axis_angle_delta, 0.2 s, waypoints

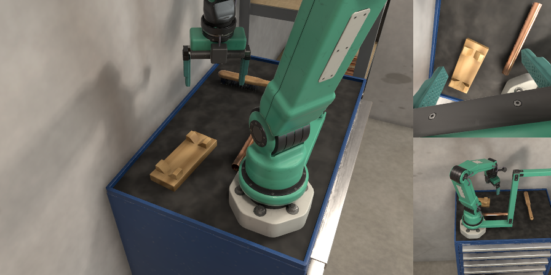R 190 -135 187, 11 -8 -99, -86 -50 -6, 110. Camera -130 529 667, 35 -66 -66, -90 -44 -3

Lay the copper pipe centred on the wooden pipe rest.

position: -2.5 -3.8 -5.1; rotation: 0.20 0.21 -0.96 17.2
